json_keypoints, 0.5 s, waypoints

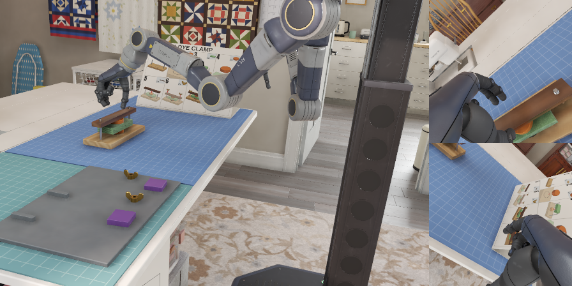R 291 -366 164, 0 0 -100, 100 0 0, 72, tips 15 -12 123, 15 105 124, 6 43 75, -9 41 66, -21 39 60. L 666 10 120, 1 0 -100, -100 4 -1, 47, tips 15 -16 124, 24 -77 126, 6 -78 126, -10 -40 66, -22 -39 60. Base. Camera 31 1125 435, 24 -91 -32, -96 -28 6
{"right": {"points": [291.7, -366.2, 283.8, 245.5, -366.0, 163.9, 337.2, -366.0, 163.6], "thumb": [15.1, -12.3, 123.0], "index": [15.0, 105.4, 123.7], "middle": [6.1, 43.4, 74.5], "ring": [-9.5, 40.5, 66.3], "little": [-21.2, 38.9, 60.0]}, "left": {"points": [664.2, 10.4, 240.5, 632.3, 11.4, 120.1, 698.8, 8.6, 120.9], "thumb": [14.6, -16.0, 124.4], "index": [23.9, -77.2, 125.9], "middle": [6.1, -77.9, 125.6], "ring": [-10.0, -40.2, 65.6], "little": [-21.5, -39.1, 59.6]}, "base": [0.0, 0.0, 0.000]}

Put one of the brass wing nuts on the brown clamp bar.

{"right": {"points": [291.8, -366.0, 283.6, 245.6, -366.1, 163.7, 337.4, -366.1, 163.5], "thumb": [14.9, -11.9, 123.1], "index": [15.4, 105.6, 124.2], "middle": [6.3, 44.0, 75.0], "little": [-21.0, 39.2, 60.3]}, "left": {"points": [664.7, 10.4, 239.7, 626.2, 11.8, 119.5, 704.5, 8.4, 120.0], "thumb": [15.1, 3.7, 124.5], "index": [18.3, -98.5, 126.1], "middle": [5.5, -48.6, 97.2], "ring": [-10.0, -40.2, 65.8], "little": [-21.0, -39.1, 59.0]}, "base": [0.0, -0.2, 0.000]}
